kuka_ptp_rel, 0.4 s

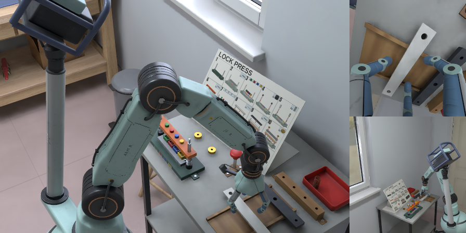R joints 29 12 115 9 43 -28, 354 -199 851, 1 1 -100, 99 -12 1, 77, tips 0 -46 147, 40 23 147, -40 23 147. Torso joints 149. Base. Camera -353 -783 1990, 45 61 -65, 81 -59 0

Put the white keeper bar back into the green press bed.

PTP_REL {A1 1.85, A2 2.01, A3 -1.82, A4 0.10, A5 0.23, A6 -1.90}
GRIP(76.3)
